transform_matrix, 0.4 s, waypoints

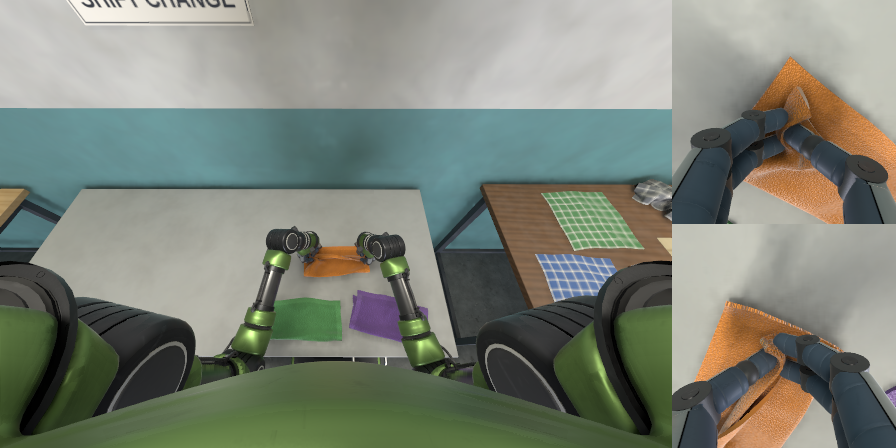R 423 -111 835, 1 0 -100, -82 -58 -1, 0, tips 0 -14 143, 12 0 146, -12 1 145. L 429 99 834, 0 0 -100, 59 -81 0, 0, tips 0 8 144, 12 -5 147, -12 -5 146. Base. Head 0 60. Camera 99 0 1657, 50 0 -87, 0 -100 0
right matrix: 0.576 -0.817 0.009 0.423 -0.817 -0.576 0.001 -0.111 0.005 -0.008 -1.000 0.835; gripper: 0.000; thumb: 0.000 -0.014 0.143; index: 0.012 0.000 0.146; middle: -0.012 0.001 0.145
left matrix: 0.807 0.590 0.004 0.429 0.590 -0.807 -0.002 0.099 0.002 0.004 -1.000 0.834; gripper: 0.000; thumb: 0.000 0.008 0.144; index: 0.012 -0.005 0.147; middle: -0.012 -0.005 0.146
base: 0.000 0.000 0.000
head: -0.001 1.047

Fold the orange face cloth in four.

right matrix: 0.575 -0.818 0.010 0.422 -0.818 -0.575 -0.002 -0.112 0.007 -0.007 -1.000 0.833; thumb: 0.000 0.015 0.127; index: 0.012 -0.024 0.131; middle: -0.012 -0.021 0.132
left matrix: 0.807 0.590 0.002 0.428 0.590 -0.807 -0.002 0.100 0.000 0.003 -1.000 0.831; thumb: 0.000 -0.023 0.124; index: 0.012 0.021 0.131; middle: -0.012 0.020 0.131
